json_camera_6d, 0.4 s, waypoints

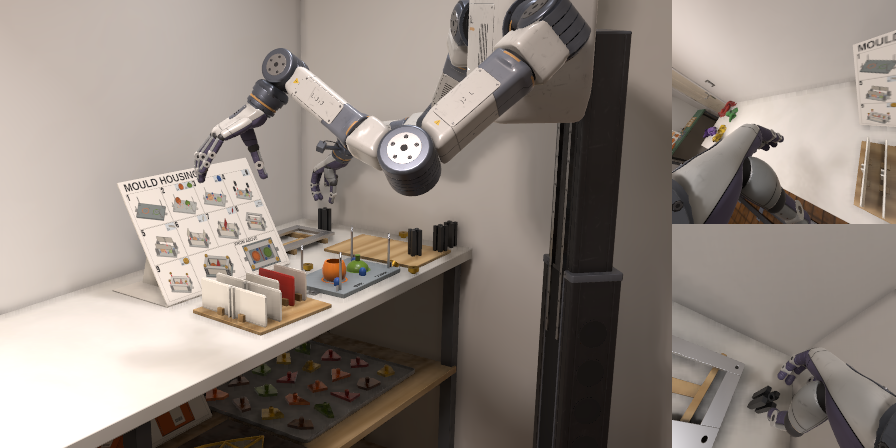R -33 -78 2584, -1 97 24, -65 -19 73, 42, tips 15 18 124, 24 75 125, 6 75 125, -10 40 66, -21 39 60. L -199 -96 1692, 0 97 25, 99 -3 14, 96, tips 15 12 123, 21 -106 124, 4 -106 125, -13 -107 122, -28 -104 102. Base. Camera 666, 0 -97 -25
{"right": {"position": [-0.033, -0.078, 2.584], "rotation": [-0.758, 0.153, -0.634, -0.652, -0.186, 0.735], "gripper": 0.042, "thumb": [0.015, 0.018, 0.124], "index": [0.024, 0.075, 0.125], "middle": [0.006, 0.075, 0.125], "ring": [-0.010, 0.040, 0.066], "little": [-0.021, 0.039, 0.060]}, "left": {"position": [-0.199, -0.096, 1.692], "rotation": [-0.142, -0.244, 0.959, 0.990, -0.035, 0.138], "gripper": 0.096, "thumb": [0.015, 0.012, 0.123], "index": [0.021, -0.106, 0.124], "middle": [0.004, -0.106, 0.125], "ring": [-0.013, -0.107, 0.122], "little": [-0.028, -0.104, 0.102]}, "base": [0.000, 0.000, 0.000]}

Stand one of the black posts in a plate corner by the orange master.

{"right": {"position": [-0.033, -0.042, 2.593], "rotation": [-0.752, 0.159, -0.639, -0.659, -0.191, 0.728], "gripper": 0.036, "thumb": [0.015, 0.023, 0.124], "index": [0.024, 0.070, 0.125], "middle": [0.006, 0.070, 0.125], "ring": [-0.010, 0.040, 0.066], "little": [-0.021, 0.039, 0.059]}, "left": {"position": [-0.199, -0.096, 1.692], "rotation": [-0.142, -0.245, 0.959, 0.990, -0.035, 0.137], "gripper": 0.096, "thumb": [0.015, 0.012, 0.123], "index": [0.021, -0.106, 0.124], "middle": [0.004, -0.106, 0.125], "ring": [-0.013, -0.107, 0.122], "little": [-0.028, -0.104, 0.102]}, "base": [0.000, 0.000, 0.000]}
